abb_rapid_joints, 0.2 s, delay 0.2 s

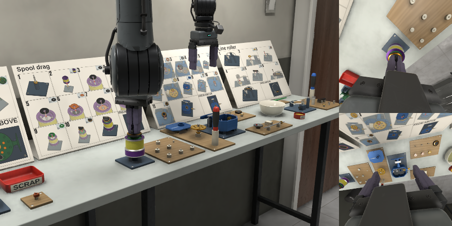R joints 84 62 -110 115 -67 -13 141, 380 -320 1033, 0 0 -100, 0 -100 0, 94. L joints -18 10 -30 112 -19 -91 -9, 259 83 904, 1 0 -100, -86 -51 0, 7. Torso joints 619. Camera -637 734 1254, 72 -64 -27, -66 -75 0
T_ROB_R: MoveAbsJ [83.8,61.7,-110.4,114.7,-67.4,-13.2,140.9], vmax, fine, tool0;
T_ROB_R: g_MoveTo 94.0;
T_ROB_L: MoveAbsJ [-17.7,10.0,-29.6,111.9,-18.9,-91.4,-9.0], vmax, fine, tool0;
T_ROB_L: g_MoveTo 6.7;
Set_torso [619.3];

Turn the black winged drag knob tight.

T_ROB_R: MoveAbsJ [83.7,61.7,-110.4,114.8,-67.4,-13.2,141.0], vmax, fine, tool0;
T_ROB_L: MoveAbsJ [-17.7,6.3,-23.1,110.6,-42.6,-92.4,-47.6], vmax, fine, tool0;
T_ROB_L: g_MoveTo 0.0;
